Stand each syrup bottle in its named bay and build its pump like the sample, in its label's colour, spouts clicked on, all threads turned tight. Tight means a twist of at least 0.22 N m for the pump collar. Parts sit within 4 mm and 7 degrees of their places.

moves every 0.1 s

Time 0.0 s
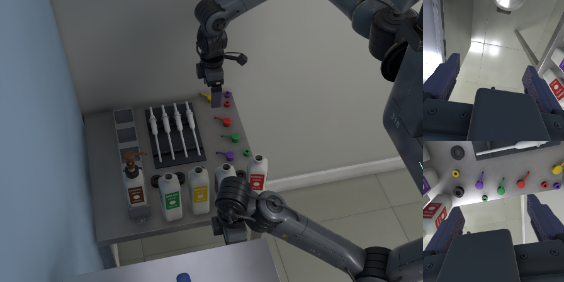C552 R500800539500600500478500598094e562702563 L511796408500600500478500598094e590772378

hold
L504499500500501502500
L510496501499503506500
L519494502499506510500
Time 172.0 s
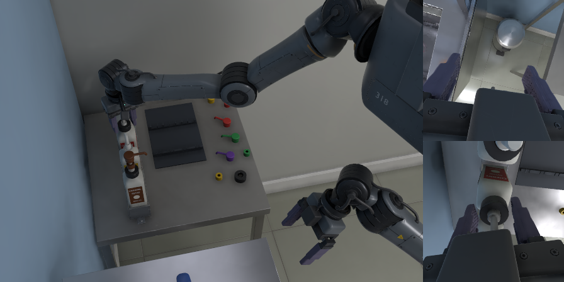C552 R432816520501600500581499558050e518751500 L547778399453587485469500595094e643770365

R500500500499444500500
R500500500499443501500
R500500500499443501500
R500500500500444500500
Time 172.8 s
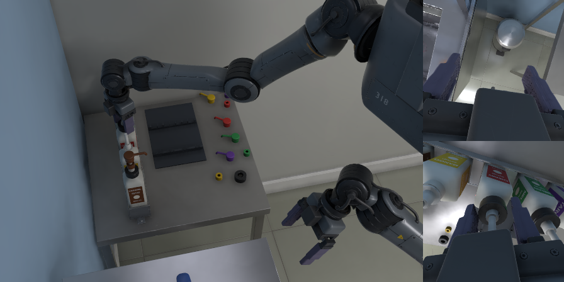C552 R432816520501600500429501570050e520752507 L547778399453587484469500595094e643770365

R500500500500443501500
R501500499499444500500
R499499500499444500500
R499500500500443500500
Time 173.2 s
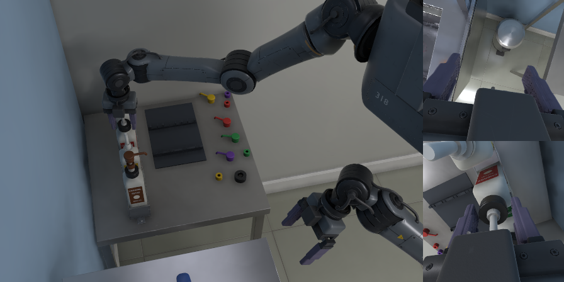C552 R432816520500600500400500490050e517748511 L547778399453587484469500595094e643770365

R500500500500443500500
R500500499500443500500
R500500500499444500500
R500499500499444500500
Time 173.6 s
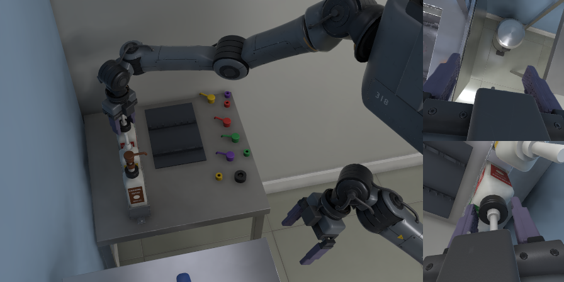C552 R432816520500600500444500417050e512741517 L547778399453587484469500595094e643770365

R500499500500444500500
R500500500500443500500e493488504
R500500500499443500500
R500500500499443500500
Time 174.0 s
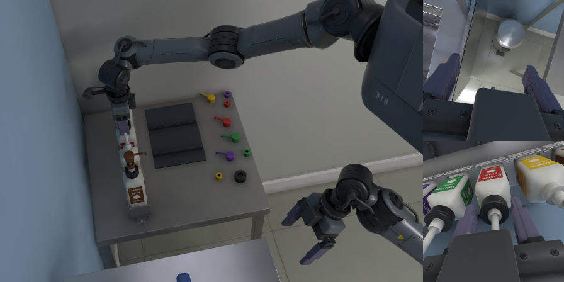C552 R432816520500600500527500404050e509735520 L547778399453587484469500595094e643770365

R500500500500447500483
R500500500500467500500
hold
hold
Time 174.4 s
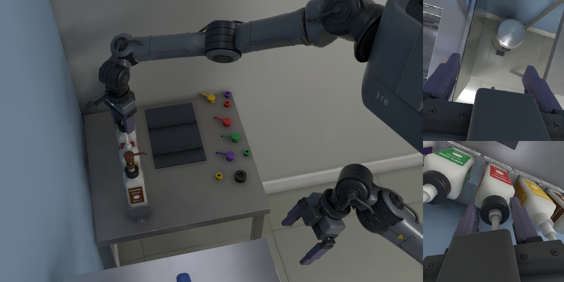C552 R432816520500600500571500429040e507731520 L547778399453587484469500595094e643770365

hold
R500500500500500500500
hold
R500500500500500500492
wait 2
R500500500500524500500e504507499
R500500500500549500500
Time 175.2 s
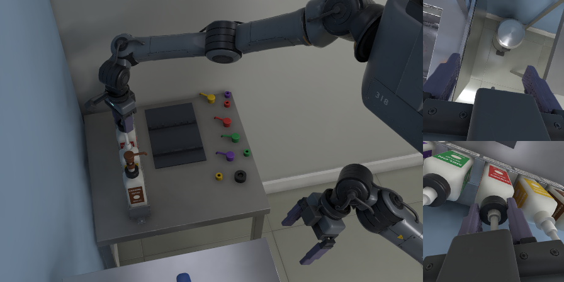C552 R432816520501600500560499420039e508732520 L547778399453587484469500595094e643770365

R500500500500557500500
R499500500500557500500
R499500500500557500500e508515495
R500500500500557500500
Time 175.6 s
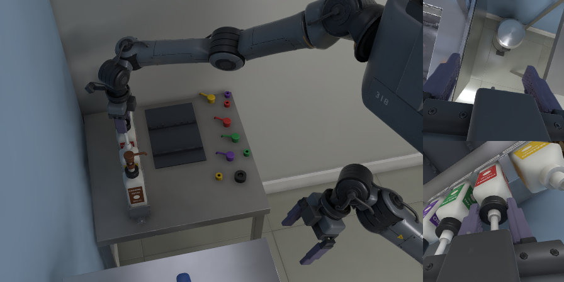C552 R432816520501600500477500403039e511738519 L547778399453587484469500595094e643770365

R500500500500557500500
R499500500500557500500e511517490
R499500500501557500500
R500500499501557500500
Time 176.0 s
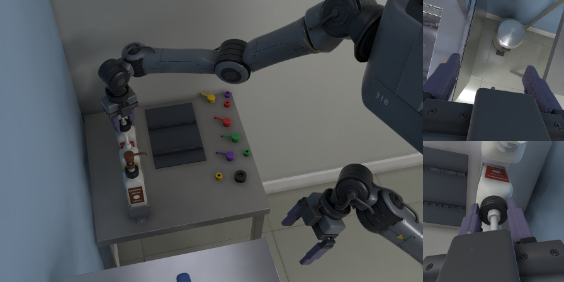C552 R432816520501600500411500455039e515745514 L547778399453587484469500595094e643770365

R500500500500557500500
R500500500500557500500
R500500500500557500500
R499500500501557500500
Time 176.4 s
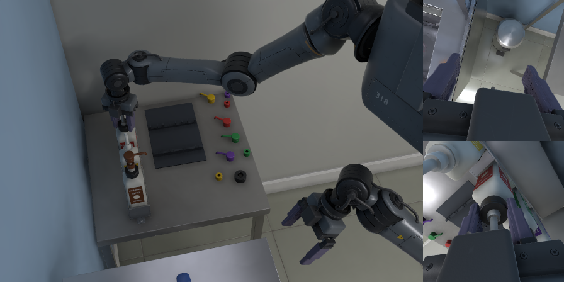C552 R432816520500600499409501540039e519751509 L547778399453587484469500595094e643770365

R499500500501557500500
R500500500500557500500
R500500500500556500500
R500500500501556500500
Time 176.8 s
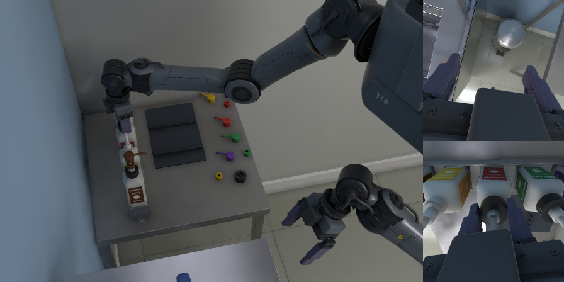C552 R432816520500600499472501596039e521753505 L547778399453587484469500595094e643770365

R499500500501557500500
R499500500500557500500
R499500501500557500500
R500500500500557500500
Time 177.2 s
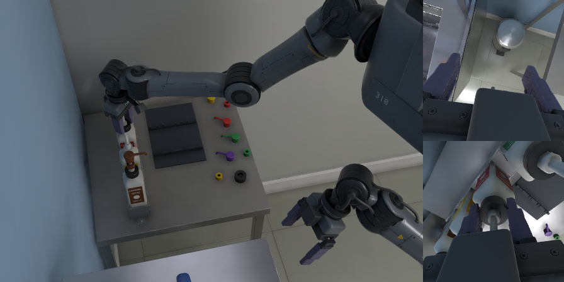C552 R432817520500600499556500583039e520752502 L547778399453587484469500595094e643770365

R500500500501556500500
R500500500501556500500
R499500501500557500500
R499500501500557500500
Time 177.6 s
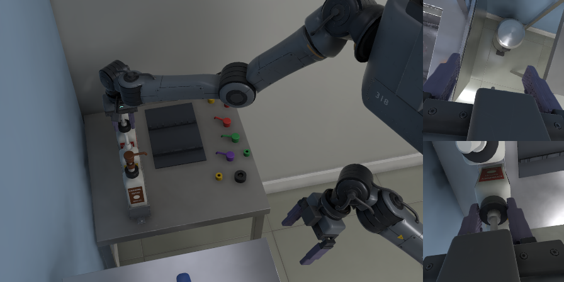C552 R432817520500600500599500510039e515749499 L547778399453587484469500595094e643770365

R500500500500557500500
R500500500500557500500
R500500500500556500500
R500500500501556500500
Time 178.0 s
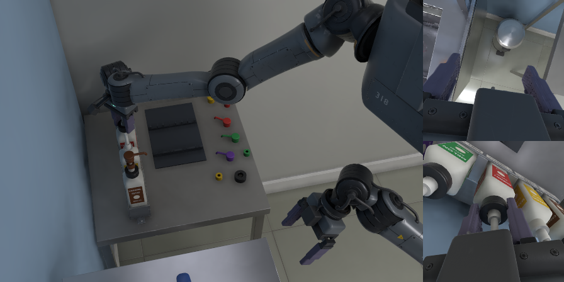C552 R432817520500600499572499431039e509741495 L547778399453587484469500595094e643770365

R500500500501557500500
R499500500500557500500
R499500501500557500500
R500500500500557500500
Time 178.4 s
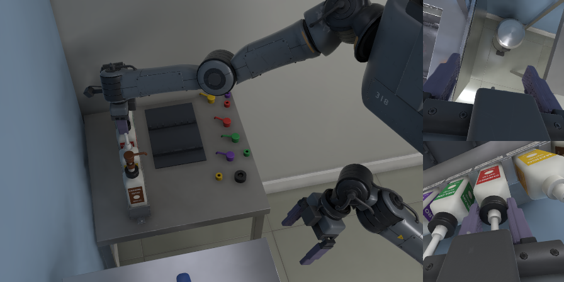C552 R432817520500600500493500400039e503732494 L547778399453587484469500595094e643770365

R500500500500557500500
R500500500500557500500e495490503
R500500500500557500500
R500500500500553500511
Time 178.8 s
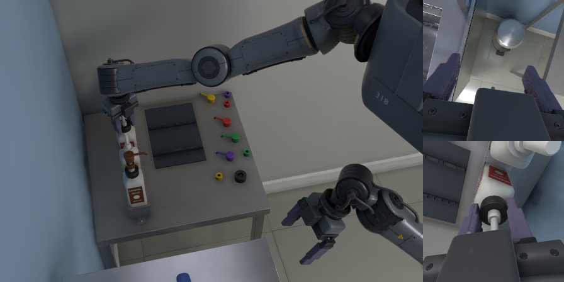C552 R432817520500600500426500433039e501728495 L547778399453587484469500595094e643769365

R499500500500533500500
hold
hold
R500499500500500500500
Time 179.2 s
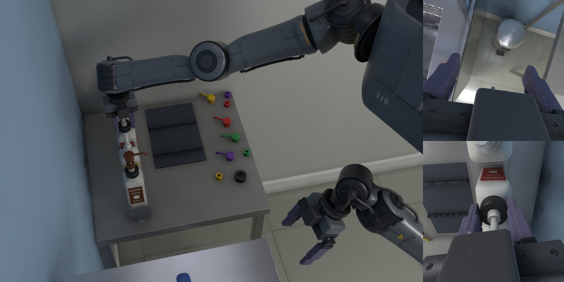C552 R432817520500600500406500467046e500726496 L547778399453587484469500595094e643769365

hold
R500500500
hold
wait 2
R500500500500477500500
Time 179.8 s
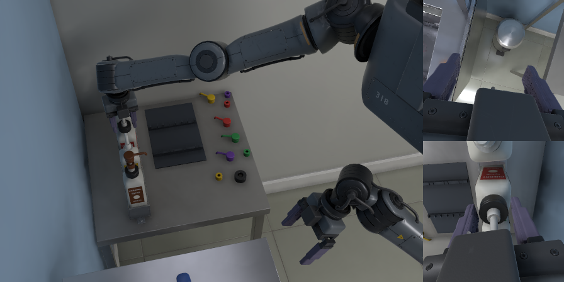C552 R432817520500600500406500467050e500726496 L547778399453587484469500595094e643769365

R500500500500453500500e504510496
R500500500500445500500
R500500500500445500500
R500500500500445500500
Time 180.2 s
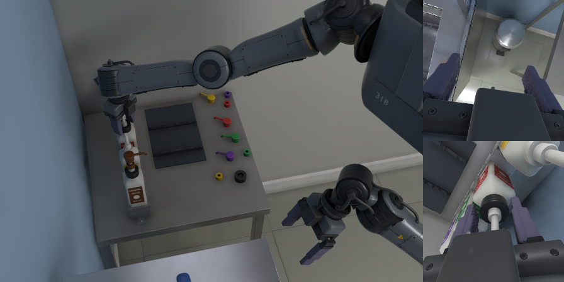C552 R432817520500600500446500416050e502730494 L547778399453587484469500595094e643770365

R500501500499445500500
R500501500499445500500e510516499
R500500500500445500500
R500500499500445500500
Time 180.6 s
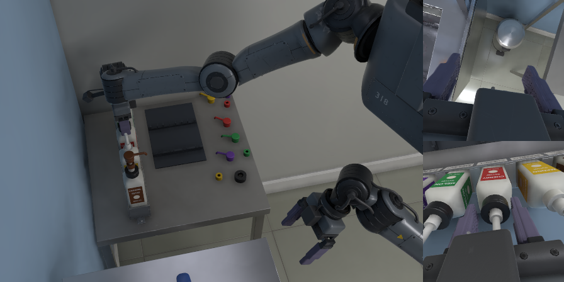C552 R432817520501600500537500407050e505736494 L547778399453587484469500595094e643770365

R500500500499445501500
R500500501499445501500
R500501500500445500500
R500500500500445500500
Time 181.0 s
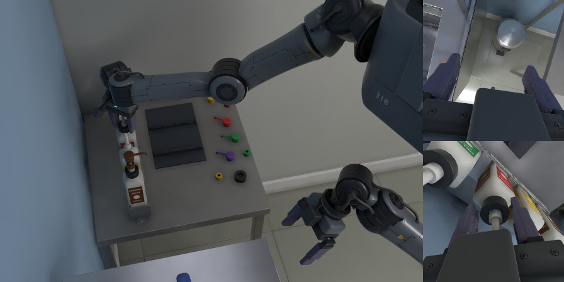C552 R432817520500600500594500466050e511744496 L547778399453587484469500595094e643770365

R500500500500446500500
R500500501500446500500
R500500500499445500500
R500500500499445501500
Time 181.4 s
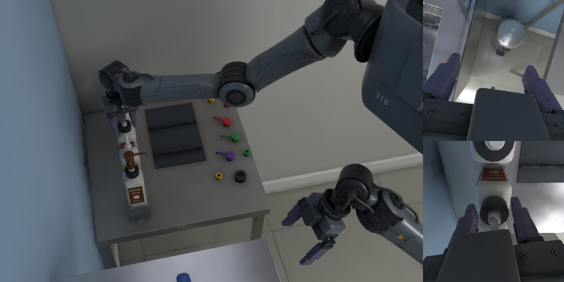C552 R432817520501600500592499538050e516750500 L547778399453587484469500595094e643770365

R500500500499446501500
R500500500500446500500
R499500501500445500500
R499500501499445500500
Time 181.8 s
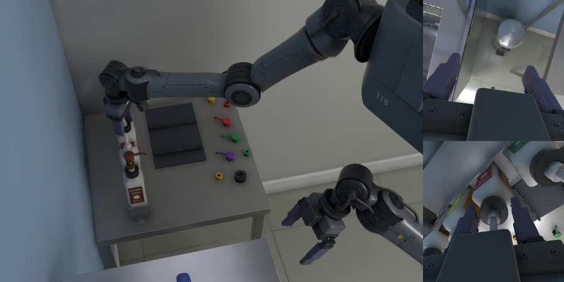C552 R432817520501600500523500597050e520753503 L547778399453587485469500595094e643770365

R500500500499446500500
R500500499499446501500
R500500499500445501500
R500500500500445500500
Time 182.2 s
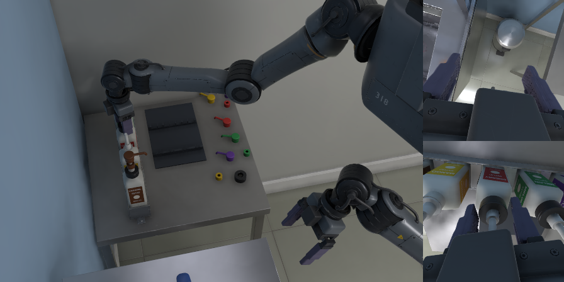C552 R432817520500600500442500582050e521753506 L547778399453587484469500595094e643770365

R500500501500446500500
R499499500499445500500
R500500499499445500500
R500500500500446500500
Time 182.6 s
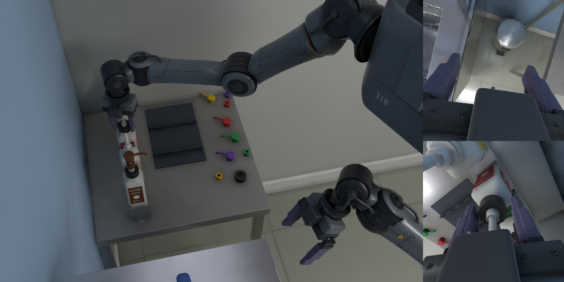C552 R432817520500600500401500511050e518750510 L547778399453587484469500595094e643770365

R500500500500445500500
R500500500499445500500
R500499500499446500500
R500500500500446500500
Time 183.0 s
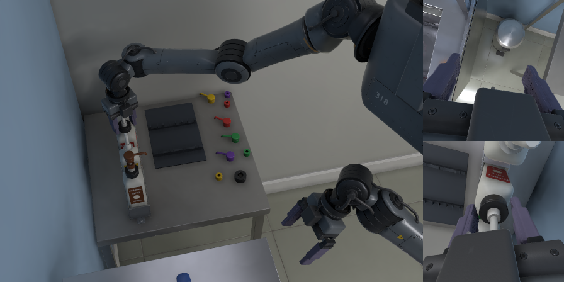C552 R432817520500600500425500434050e514743516 L547778399453587485469500595094e643770365

R500500500500449500483
R500500500499469500500
R500500500499490500500
hold
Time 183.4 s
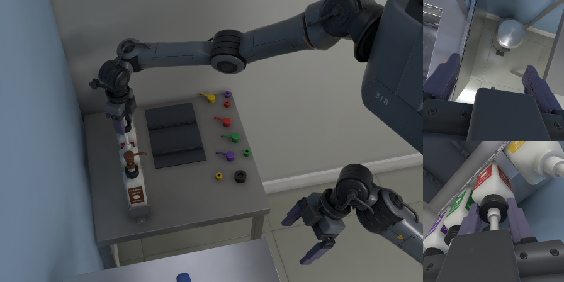C552 R432817520500600500466500406039e511738518 L547778399453587484469500595094e643770365

hold
R500500500
R500500500500500500492
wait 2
R500500500500525500500
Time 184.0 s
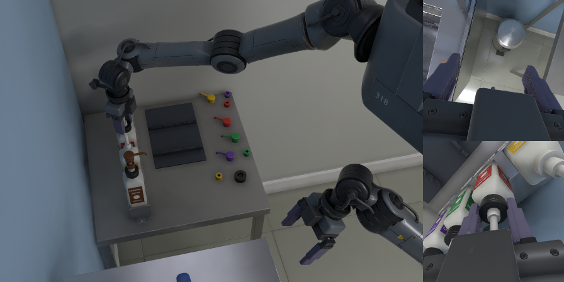C552 R432817520500600500461500408039e511738518 L547778399453587484469500595094e643770365

R500500500500550500500e509515492
R500501500500558500500
R500501500500558500500
R500500500500558500500
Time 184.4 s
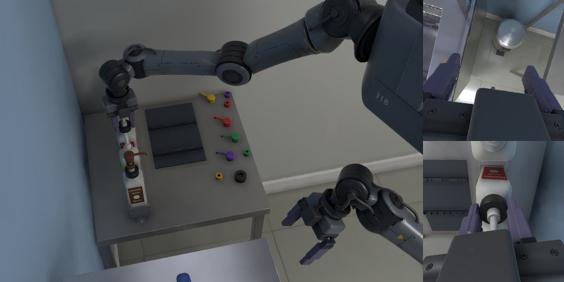C552 R432817520500600500404500471039e515745514 L547778399453587484469500595094e643770365

R500500500500558500500
R500500500500558500500
R499500499500557500500
R499500499500557500500
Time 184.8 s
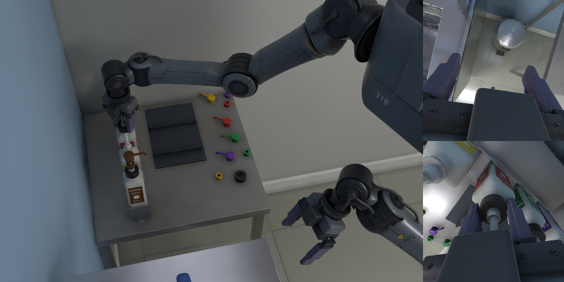C552 R432817520500600500417501556039e519751509 L547778399453587484469500595094e643770365

R499500500500558500500
R499500500500558500500
R499501500500557500500
R500501500500558500500
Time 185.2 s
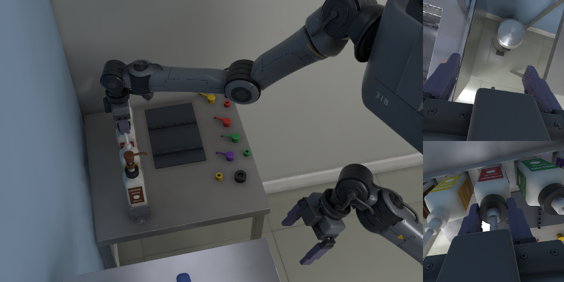C552 R432817520501600500480501598039e521753505 L547778399453587484469500595094e643770365

R500501500500558500500
R500501500501558500500
R500501500501558500500
R500501500500558500500
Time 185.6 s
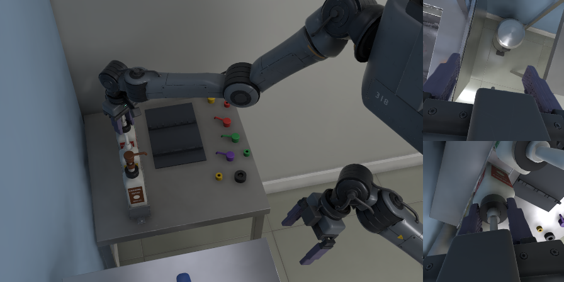C552 R432817520500600500572500569039e519752502 L547778399453587484469500595094e643770365

R500501501500558500500e488490490
R499501500500557500500
R499501500500558500500
R500501501500558500500
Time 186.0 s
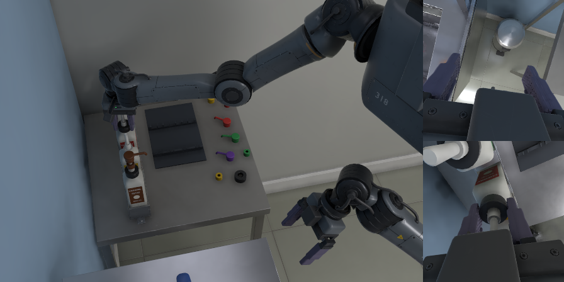C552 R432817520501600499599499488039e513747498 L547778399453587484469500595094e643770365

R500501501501558500500
R500501500501558500500
R500500500501557500500
R500500501500557500500
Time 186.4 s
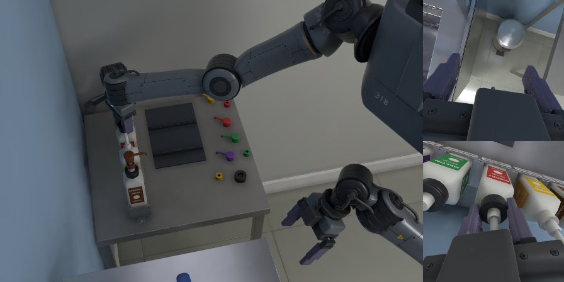C552 R432817520501600500553499415039e506738494 L547778399453587484469500595094e643770365

R500500501500558500500
R500500500501559500500
R500500501501560500490
R500500501500560500500
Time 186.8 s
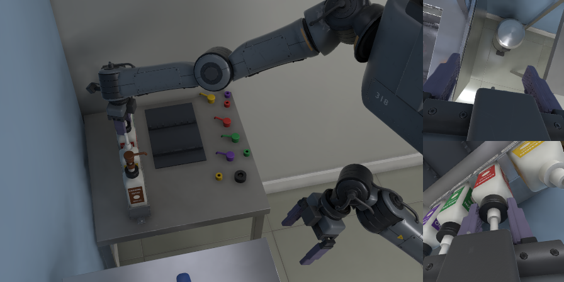C552 R432818520500600500470500405040e502731495 L547778399453587484469500595094e643770365

R501500501500556500490e496492503
R500500500500535500500
R500500500500514500500
hold
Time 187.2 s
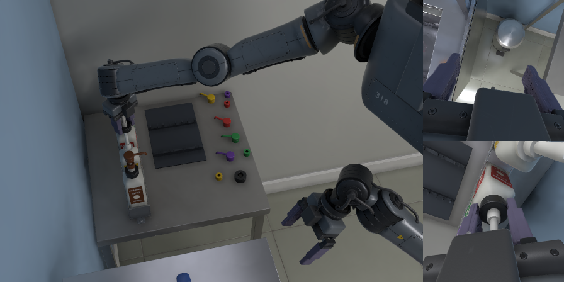C552 R432818520500600500434500425039e501728496 L547778399453587484469500595094e643770365

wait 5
R501500500
hold
hold
R501500500500502500515
hold
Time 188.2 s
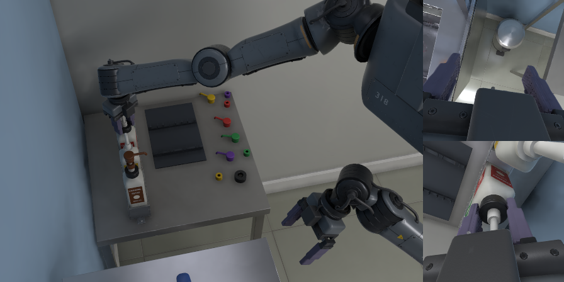C552 R432818520500600500434500425039e501729495 L547778399453587484469500595094e643770365

hold
hold
R500500500
hold
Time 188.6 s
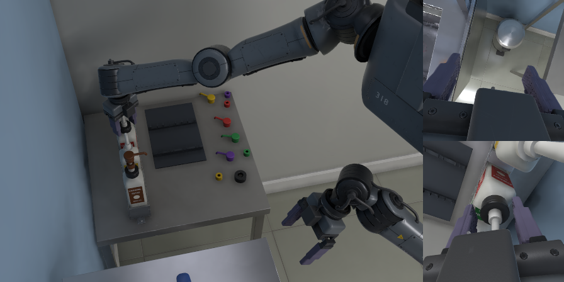C552 R433818520500600500433500426054e501729495 L547778399453587484469500595094e643770365

hold
hold
hold
R500495500e500495500 L500495500e500495499
R500487500e500487500 L500487500e500487499
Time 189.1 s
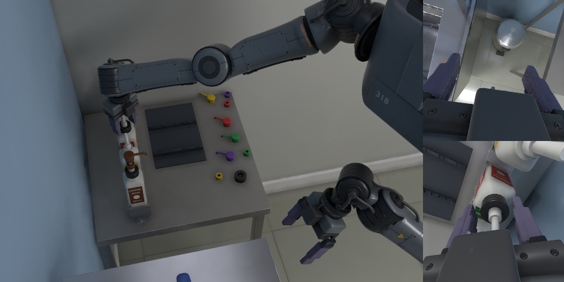C552 R433816520500600500433500426054e501728495 L547776399453587484469500595094e643769365

R499479500e500481499 L499479500e499481500
R500475500e500479498 L500476500e498480502
R501476500e500480498 L500476500e499480502
R500480500e500480500 L500479500e500480500
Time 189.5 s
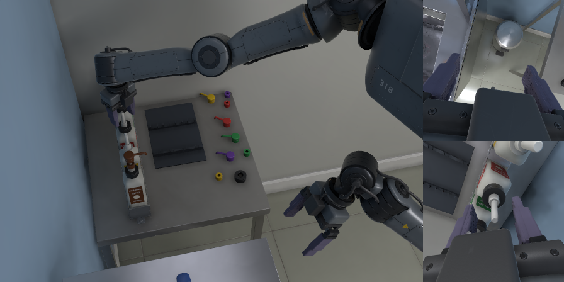C552 R432805520500600500433500426054e501719494 L547766399453587485469500595094e642760366

R500485500e500480502 L500484500e502479498
R500493500e500487502 Le502486498
hold
hold
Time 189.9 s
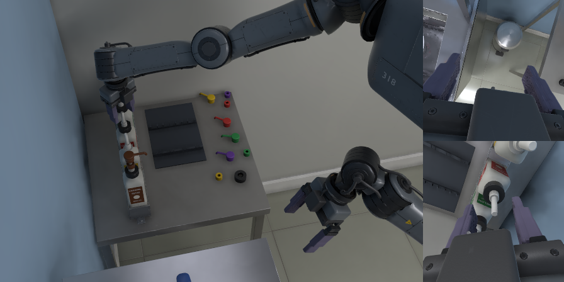C552 R433803520500600500433500426054e501714495 L547763399453587484469500595094e643754365

hold
hold
R502492496500499500500
R506486492500497500500
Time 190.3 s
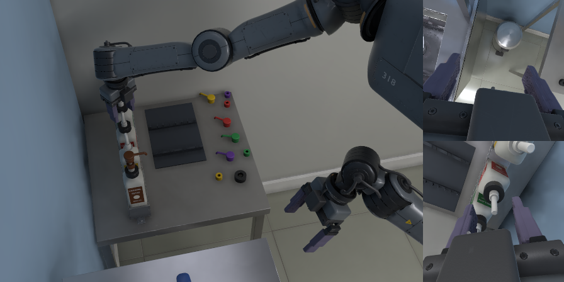C552 R433800519500600500434500425054e501714494 L547763399453587484469500595094e643755365

R513488490500493500500
R520493491500490499500
R519499494500489499500e517524490
R513502499501490501500e523533507
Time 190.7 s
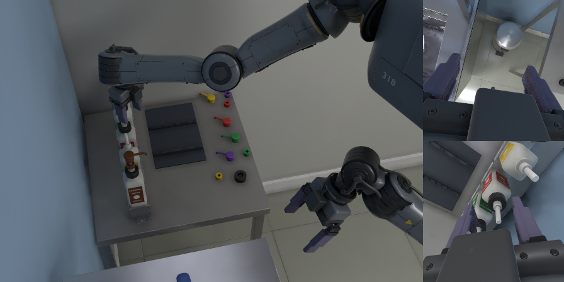C552 R440798516500600500445500416054e507722486 L547763399453587484469500595094e643755365

R517508499500482500500e535545521
R529516496500464499500e550554533
R538522494499451499500e563554533
R541523494499447499500e564545522
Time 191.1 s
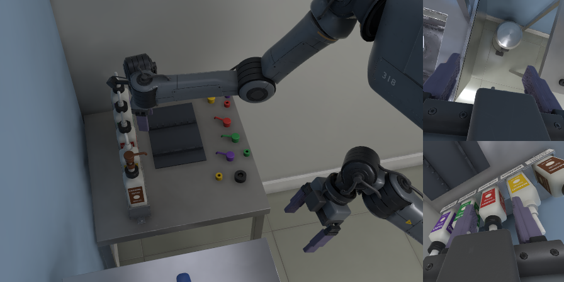C552 R453805513500600500499500400054e527744498 L547763399453587485469500595094e643755365

R539521497499448500500
R536521498499449500500
R536522499500449500500
R536523500500449500500
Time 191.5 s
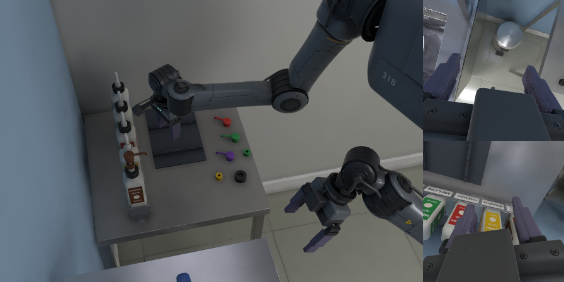C552 R469814512501600500571500429054e550755499 L547763399453587484469500595094e643755365

R535523500500449500500
R534522499500449500500
R535522499499449500500
R535523499499449500500
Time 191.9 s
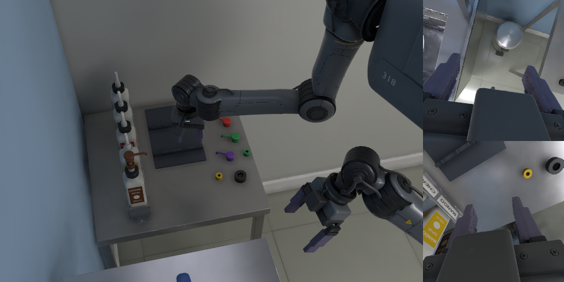C552 R485824512501600500600499500054e568759495 L547763399453587484469500595094e643755365

R534523499500449501500
R534523498500449501500
R535523498500449500500
R534523498500449500500
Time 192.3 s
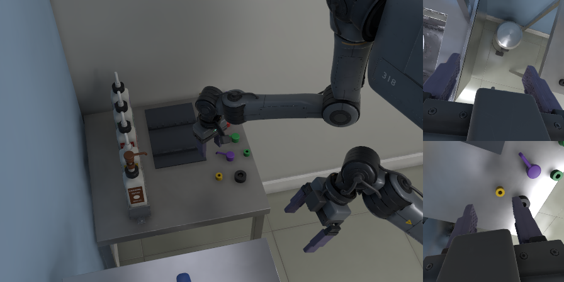C552 R500835511500600500571500571054e584759491 L547763399453587484469500595094e643755365

R534523497500449500500
R534523496500449500500
R535525495500451500500e527494519
R537530494500456500500e524493526
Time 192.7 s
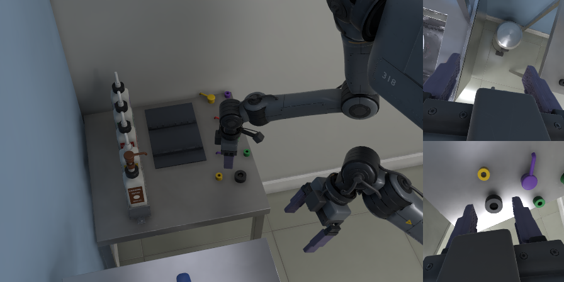C552 R516846509500600501502499600054e597757495 L547763399453587485469500595094e643754365

R533530495499467500500e517494524
R521524495499483500500e508497515
R509515497500494500500e501499506
R503507498e499500501
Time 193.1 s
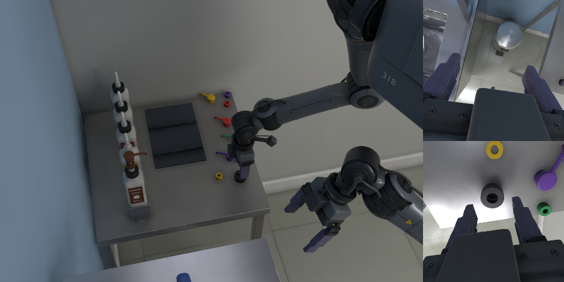C552 R524855507500600500478500597054e602755503 L547763399453587484469500595094e643754365

Re499500500
hold
hold
R499510499
R499521499
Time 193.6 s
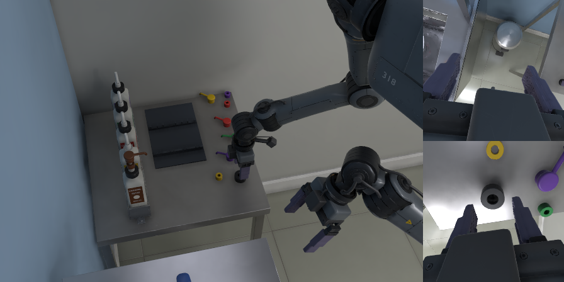C552 R524857507500600500478500598054e601756503 L547763399453587484469500595094e643754365

R499524500
R500521500
R500513500
hold
